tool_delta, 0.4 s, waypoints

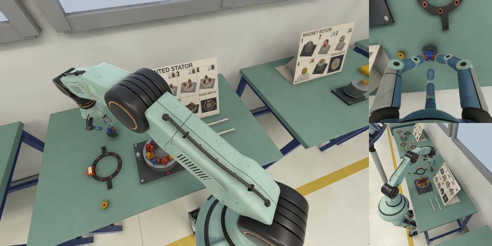R -369 591 391, 0 100 1, -95 -1 32, 30, tips 0 -23 147, 20 11 147, -20 12 146. Base. Camera 698, 0 83 56, 100 0 0

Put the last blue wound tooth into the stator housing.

R497500533500500499499t500500499i500501500m499500500 B500500500
